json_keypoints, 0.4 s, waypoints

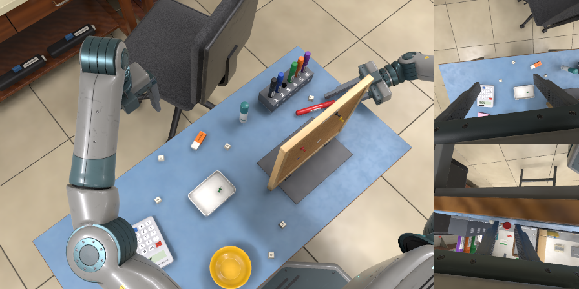R 505 -475 17, 38 86 -34, -91 40 0, 38. L 721 82 298, 0 0 -100, 0 -100 0, 128. Camera 262 218 1164, 30 -26 -92, -67 -74 -1
{"right": {"points": [459.5, -578.4, 57.5, 531.7, -486.9, 16.7, 478.6, -463.4, 16.9]}, "left": {"points": [721.0, 81.5, 417.6, 720.7, 7.8, 297.4, 720.7, 155.8, 297.8]}}

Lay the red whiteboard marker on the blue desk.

{"right": {"points": [456.2, -587.1, 136.1, 537.9, -499.8, 95.4, 465.9, -467.9, 95.7]}, "left": {"points": [720.6, 81.8, 418.1, 720.4, 8.0, 298.0, 720.4, 156.0, 298.2]}}
